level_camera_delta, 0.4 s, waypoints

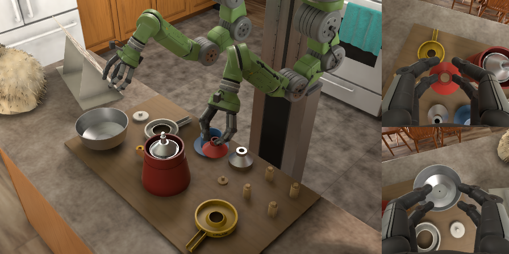R -295 808 1273, -57 76 -30, -47 -1 88, 45, tips 18 -30 146, 18 31 147, -18 31 146, -18 -30 147. L 58 813 958, -30 80 -52, -86 1 50, 20, tips 18 18 147, 18 -18 146, -18 -19 147, -18 19 147. Base. Camera 1057, -1 63 78, 100 1 0

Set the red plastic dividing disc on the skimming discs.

R500500500500500500499i500500500m500500501r500500501 L418455527500523500501i500500500m500508497r500492497 B500500500
